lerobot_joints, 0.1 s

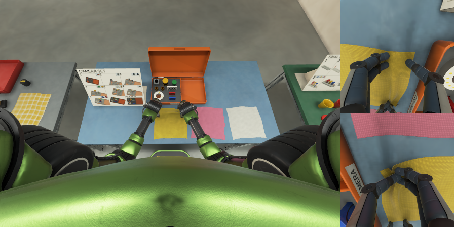R joints -22 -6 86 -18 -44 -150, 453 -96 15, -3 0 -100, -100 -2 3, 0, tips 0 -1 140, 12 3 144, -12 3 144. L joints -21 -5 86 -19 -46 -149, 464 100 24, -2 0 -100, 100 2 -2, 34, tips 0 26 145, 12 -25 146, -12 -25 147. Torso joints 823. Base. Head 0 69. Camera 88 0 953, 36 0 -93, 0 -100 0
{"right_j1.pos": -21.8, "right_j2.pos": -5.8, "right_j3.pos": 85.6, "right_j4.pos": -18.2, "right_j5.pos": -44.4, "right_j6.pos": -150.3, "right_grip.pos": 0, "right_thumb_x.pos": 0.0, "right_thumb_y.pos": -0.5, "right_thumb_z.pos": 140.1, "right_index_x.pos": 11.5, "right_index_y.pos": 3.4, "right_index_z.pos": 143.6, "right_middle_x.pos": -11.5, "right_middle_y.pos": 3.5, "right_middle_z.pos": 143.7, "left_j1.pos": -20.9, "left_j2.pos": -4.7, "left_j3.pos": 86.0, "left_j4.pos": -18.7, "left_j5.pos": -46.2, "left_j6.pos": -149.4, "left_grip.pos": 27, "left_thumb_x.pos": 0.0, "left_thumb_y.pos": 26.4, "left_thumb_z.pos": 145.4, "left_index_x.pos": 11.5, "left_index_y.pos": -24.8, "left_index_z.pos": 146.4, "left_middle_x.pos": -11.5, "left_middle_y.pos": -25.1, "left_middle_z.pos": 146.7, "t1.pos": 823.4, "forward.pos": 0.0, "left.pos": 0.0, "turn_left.pos": 0.0, "pan.pos": 0.0, "tilt.pos": 68.7}

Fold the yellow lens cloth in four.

{"right_j1.pos": -21.8, "right_j2.pos": -5.8, "right_j3.pos": 85.5, "right_j4.pos": -18.2, "right_j5.pos": -44.4, "right_j6.pos": -150.3, "right_grip.pos": 0, "right_thumb_x.pos": 0.0, "right_thumb_y.pos": 12.4, "right_thumb_z.pos": 132.6, "right_index_x.pos": 11.5, "right_index_y.pos": -9.4, "right_index_z.pos": 137.2, "right_middle_x.pos": -11.5, "right_middle_y.pos": -9.2, "right_middle_z.pos": 137.3, "left_j1.pos": -20.9, "left_j2.pos": -4.1, "left_j3.pos": 85.0, "left_j4.pos": -18.8, "left_j5.pos": -45.8, "left_j6.pos": -149.3, "left_grip.pos": 32, "left_thumb_x.pos": 0.0, "left_thumb_y.pos": 29.4, "left_thumb_z.pos": 145.3, "left_index_x.pos": 11.5, "left_index_y.pos": -27.9, "left_index_z.pos": 146.4, "left_middle_x.pos": -11.5, "left_middle_y.pos": -28.2, "left_middle_z.pos": 146.7, "t1.pos": 823.3, "forward.pos": -0.1, "left.pos": 0.1, "turn_left.pos": 0.0, "pan.pos": 0.0, "tilt.pos": 68.6}
